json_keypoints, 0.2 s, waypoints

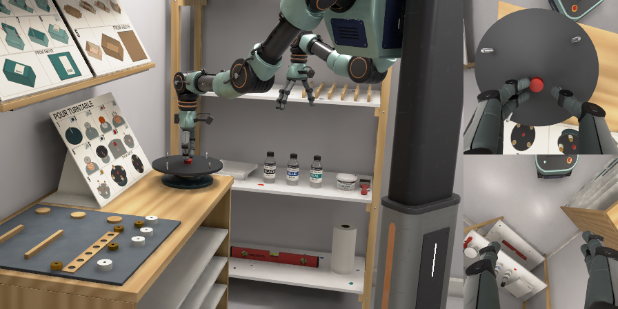R 594 -181 227, 0 0 -100, 0 100 0, 126, tips 0 -75 146, 12 74 147, -12 74 147. L 601 270 94, 0 0 -100, -78 62 0, 33, tips 0 25 146, 12 -25 147, -12 -25 147. Base. Camera -1060 1290 595, 79 -57 -25, -58 -82 3
{"right": {"points": [594.1, -180.4, 347.2, 594.1, -253.6, 227.3, 593.9, -107.5, 227.1], "thumb": [0.0, -74.9, 145.6], "index": [11.5, 73.6, 146.7], "middle": [-11.5, 73.6, 146.7]}, "left": {"points": [600.4, 270.2, 214.5, 580.0, 286.6, 94.4, 621.6, 253.5, 94.5], "thumb": [0.0, 25.2, 145.7], "index": [11.5, -24.9, 147.3], "middle": [-11.5, -25.4, 147.4]}, "base": [0.0, 0.0, 0.000]}

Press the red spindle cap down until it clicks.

{"right": {"points": [594.3, -180.8, 346.6, 594.3, -254.0, 226.7, 594.1, -107.9, 226.6]}, "left": {"points": [606.2, 264.7, 203.9, 585.5, 281.5, 84.0, 626.9, 248.1, 83.9], "thumb": [0.0, 25.3, 145.7], "index": [11.5, -24.6, 146.3], "middle": [-11.5, -24.7, 146.5]}, "base": [-0.1, -0.1, 0.000]}
